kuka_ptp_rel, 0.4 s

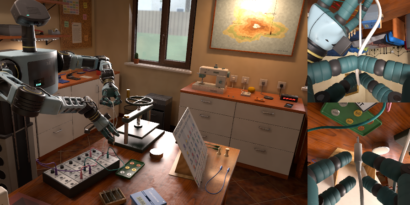R joints 81 30 -106 110 36 -54 -19, 498 12 956, 55 34 -77, -51 86 1, 11, tips 18 -16 129, 19 11 127, -19 11 127, -19 -12 127. L joints 75 65 -84 129 -108 28 99, 468 51 1103, 44 -74 -50, 86 51 0, 0, tips 19 4 110, 19 -6 110, -19 -6 129, -19 7 129. Torso joints 777. Base. Camera 943 -1064 1509, -22 93 -30, 97 25 6

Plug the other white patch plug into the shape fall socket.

R: PTP_REL {A1 0.00, A2 -0.06, A3 0.04, A4 -0.08, A5 0.06, A6 -0.01, A7 -0.05}
R: GRIP(27.4)
R: SET_thumb({thumb_x 0.0, thumb_y -9.0, thumb_z 3.3})
R: SET_index({index_x 0.0, index_y 12.2, index_z 5.2})
R: SET_middle({middle_x 0.0, middle_y 14.5, middle_z 5.1})
R: SET_ring({ring_x 0.0, ring_y -13.3, ring_z 5.1})
